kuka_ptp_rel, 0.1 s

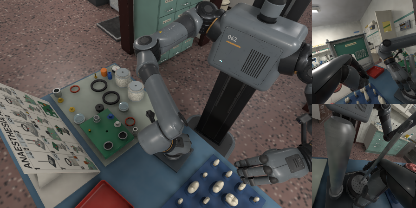R joints 73 32 -63 77 114 -97 -73, 509 -24 60, -13 -19 -97, -74 67 -4, 62, tips 16 -7 123, 28 100 125, 6 44 74, -13 41 65. L joints 11 43 7 135 66 -67 22, 530 177 235, 23 -53 -82, -84 32 -44, 0, tips 16 -38 123, 24 -49 124, 6 -50 124, -13 -51 121. Torso joints 613. Base. Camera 849 101 723, -53 -35 -77, -62 78 7

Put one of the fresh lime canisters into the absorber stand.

R: PTP_REL {A1 1.75, A2 0.86, A3 0.09, A4 0.43, A5 1.86, A6 -0.65, A7 0.85}
R: GRIP(62.8)
L: PTP_REL {A1 -0.22, A2 -0.09, A3 -0.05, A4 0.00, A5 -0.08, A6 0.14, A7 -0.18}
SET_torso({t1 1.5})
